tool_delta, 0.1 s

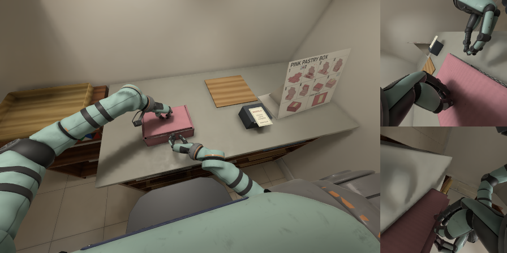R -46 504 257, -23 41 88, -97 -6 -23, 11, tips 12 28 105, 18 50 106, 3 53 106. L -111 494 360, -5 98 20, -96 0 -27, 8, tips 13 -29 104, 18 -50 106, 3 -50 106. Base. Head -14 53. Camera 1396, 2 85 53, 100 -2 0

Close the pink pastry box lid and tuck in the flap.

R500455486505495518501t500499500i500500500m500500499 L503500507500500500501t500500500i501499500m500500500 B500500500
